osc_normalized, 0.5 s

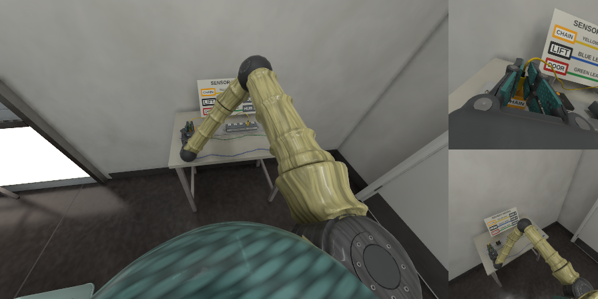R 879 -158 81, 95 -32 0, -32 -95 -1, 12. Base. Camera 122 -34 669, 61 -29 -74, -43 -90 0

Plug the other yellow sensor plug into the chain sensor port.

[0.001, -0.001, -0.072, 0.000, 0.000, 0.000, 0.99, 0.000, 0.000, 0.000]
